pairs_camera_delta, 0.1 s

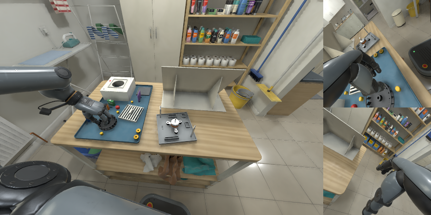R 489 3 193, 0 70 72, 25 -69 68, 96, tips 17 -13 122, 29 106 123, 6 107 125, -18 107 121. L -291 70 520, 0 70 72, -100 -1 1, 25, tips 17 -26 124, 25 -67 125, 6 -68 125, -13 -40 67. Base. Head 15 45. Camera 510, 0 -70 -71

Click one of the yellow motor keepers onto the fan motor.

R: position x=+0 y=+0 z=+0 thumb thumb_x=+0 thumb_y=+0 thumb_z=+0 index index_x=+0 index_y=+0 index_z=+0 middle middle_x=+0 middle_y=+0 middle_z=+0 ring ring_x=+0 ring_y=+0 ring_z=+0 | L: position x=-29 y=+15 z=-3 rotation rx=-0.5 ry=+2.2 rz=+2.8 thumb thumb_x=+0 thumb_y=+0 thumb_z=+0 index index_x=+0 index_y=+0 index_z=+0 middle middle_x=+0 middle_y=+0 middle_z=+0 ring ring_x=+0 ring_y=+0 ring_z=+0 | base forward=+0 left=+0 turn_left=+0.0
